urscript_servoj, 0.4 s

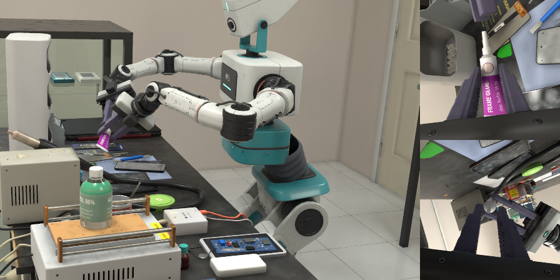R joints 87 47 -90 98 136 -34 153, 525 -4 150, 18 90 -40, -82 37 44, 24. L joints 85 55 -82 115 75 -46 -37, 546 90 128, 53 -57 -63, -78 -2 -63, 30. Torso joints 206. Base. Camera 663 1941 646, -23 -94 -27, -97 22 5
servoj([1.5153, 0.8265, -1.5786, 1.7174, 2.3767, -0.5927, 2.6782]) # right
rq_move(206) # right
servoj([1.4807, 0.9676, -1.4271, 2.0146, 1.3153, -0.7942, -0.6376]) # left
rq_move(195) # left
set_torso([0.206])
set_base([0.000, 0.000, 0.0000])

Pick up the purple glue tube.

servoj([1.4188, 0.8357, -1.5326, 1.7268, 2.4970, -0.5072, 2.7568]) # right
servoj([1.4737, 0.9811, -1.4236, 2.0356, 1.2984, -0.7804, -0.6304]) # left
rq_move(200) # left
set_base([0.000, 0.000, 0.0001])
